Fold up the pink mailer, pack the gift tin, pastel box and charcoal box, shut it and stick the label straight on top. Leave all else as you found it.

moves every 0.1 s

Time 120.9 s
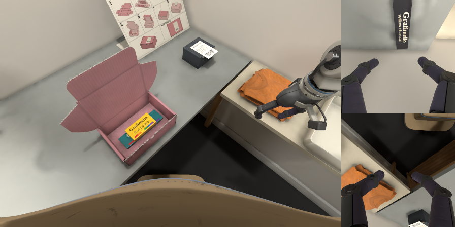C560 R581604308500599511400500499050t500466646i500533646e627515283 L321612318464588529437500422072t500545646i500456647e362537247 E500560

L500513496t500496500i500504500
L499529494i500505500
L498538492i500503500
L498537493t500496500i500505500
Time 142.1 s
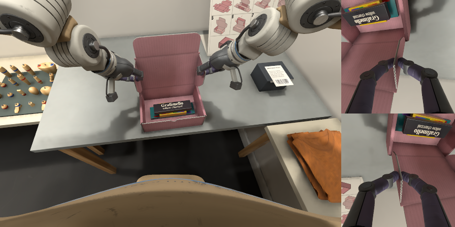C560 R532597345467585541407479469000t500495645i500509646e605525301 L474597338522585547402521507000t500506646i500492647e410518301 E500560

hold
hold
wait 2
Rt500506498i500490496 L500498499t500494497i500511495
R502495499499499500500t500501500i500499500 L498495498500501500500t500499500i500501500
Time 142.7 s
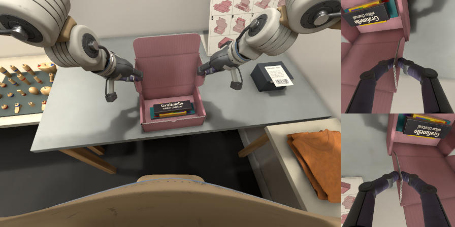C560 R532597345467585541407480469000t500494646i500509646e605525301 L474597338521585547402520507000t500506646i500492647e409518301 E500560

R515482497499491501500t500498500i500502500 L487481491500508499500t500502500i500498500
R528470495500482503500t500496499i500504499 L476468486501517497500t500504500i500496500
R528471499504472505500t500488499i500510499 L474471491505527496500t500511499i500491499
R521482507509465506500t500476500i500521500 L477483501510534496500t500523500i500479499
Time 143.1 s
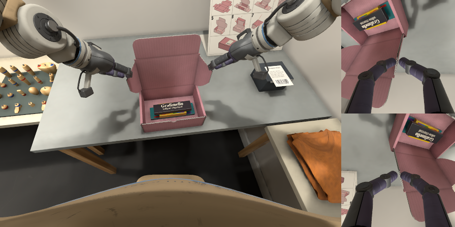C560 R540588345456583533418477447008t500489645i500513646e617524293 L466587335534583543407523529007t500511646i500487647e392518292 E500560

R514495516512462507500t500481500i500517500 L482496512513538496500t500519500i500482499
R511502521513461508500t500489500 L484502518515539496500i500488500
R510505522514460508500e489507511 L485505519516540495500i500496500
R508506521514460508500i500501500e471501521 L486505518516540495500
